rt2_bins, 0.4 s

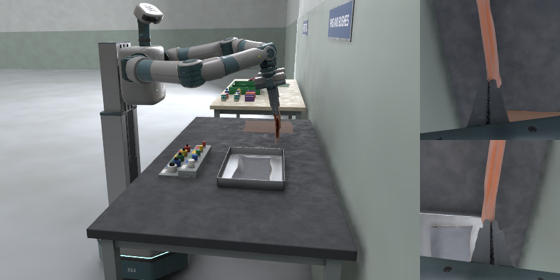R 750 -309 194, 21 0 -98, 98 -1 21, 2. L 753 -107 195, 20 0 -98, -98 0 -20, 2. Base. Camera 751 -1937 534, -17 95 -28, 98 18 -1

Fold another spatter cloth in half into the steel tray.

0 128 129 128 128 128 128 254 128 129 128 128 128 128 253 128 94 128
